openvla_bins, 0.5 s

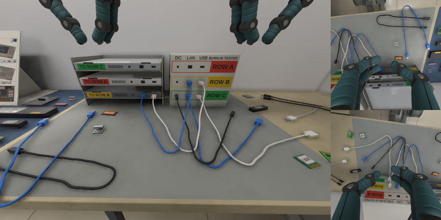R 156 -128 182, -1 83 55, -99 8 -13, 23, tips 0 -21 145, 12 19 147, -12 19 147. L -127 -130 185, 2 83 56, -99 -6 14, 23, tips 0 21 146, 12 -19 147, -12 -19 147. Base. Head 0 29. Camera 197, 0 -88 -48

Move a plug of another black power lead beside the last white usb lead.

128 128 128 128 128 128 46 128 128 128 128 128 128 128 128 128 128 128 128 128 128 129 149 128 154 132 128 102 131 128 102 131 128 128 128 128 128
